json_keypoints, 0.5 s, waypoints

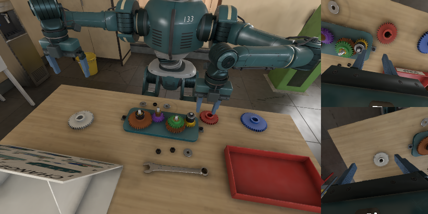R 366 -347 182, 0 -1 -100, -1 100 -1, 110. L 390 168 100, -1 1 -100, 0 100 1, 46. Base. Camera 822 56 502, -71 -10 -69, -16 99 3
{"right": {"points": [366.7, -346.1, 301.7, 366.8, -411.8, 182.1, 365.8, -281.8, 181.3]}, "left": {"points": [391.3, 166.8, 220.0, 390.4, 201.1, 100.4, 390.2, 134.9, 99.7]}, "base": [0.0, 0.0, 0.000]}

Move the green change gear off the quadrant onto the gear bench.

{"right": {"points": [366.5, -346.3, 301.9, 366.5, -411.9, 182.2, 365.6, -281.9, 181.6]}, "left": {"points": [418.5, 70.2, 219.2, 418.0, 103.8, 99.3, 417.7, 37.6, 99.1]}, "base": [-0.2, 0.1, 0.000]}
